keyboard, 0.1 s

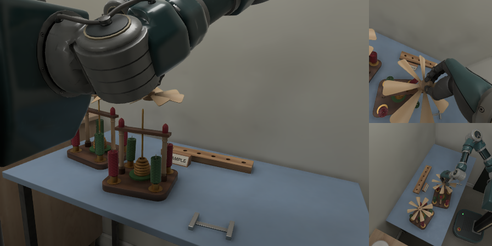R -99 118 801, 1 100 1, 68 -1 74, 7, tips 14 33 124, 24 53 125, 6 56 125, -10 43 56, -22 41 51. Base. Camera 1248, 2 28 96, 100 -6 0

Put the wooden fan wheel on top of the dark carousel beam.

> a3 f6 x7
